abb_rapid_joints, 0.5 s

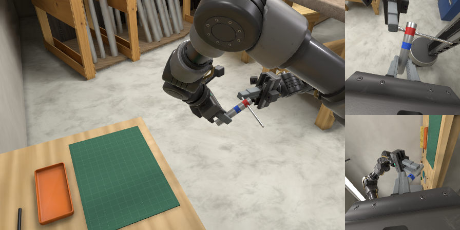R joints 47 -11 -55 77 -34 10 -56, 445 313 172, -12 98 14, 8 15 -99, 0. L joints -32 134 -15 110 10 51 -127, 418 387 135, -5 -69 -72, -99 13 -6, 21. Torso joints 640. Camera -138 801 668, 72 -32 -61, -40 -91 0
T_ROB_R: MoveAbsJ [46.9,-11.2,-55.0,76.7,-34.5,10.2,-55.7], vmax, fine, tool0;
T_ROB_R: g_MoveTo 0.0;
T_ROB_L: MoveAbsJ [-31.5,134.0,-15.3,109.9,9.5,50.7,-127.0], vmax, fine, tool0;
T_ROB_L: g_MoveTo 21.5;
Set_torso [639.6];

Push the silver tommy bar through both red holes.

T_ROB_R: MoveAbsJ [45.5,-11.2,-55.5,79.1,-34.0,8.4,-55.6], vmax, fine, tool0;
T_ROB_L: MoveAbsJ [-31.5,134.0,-15.3,109.9,9.6,50.8,-126.9], vmax, fine, tool0;
T_ROB_L: g_MoveTo 0.0;
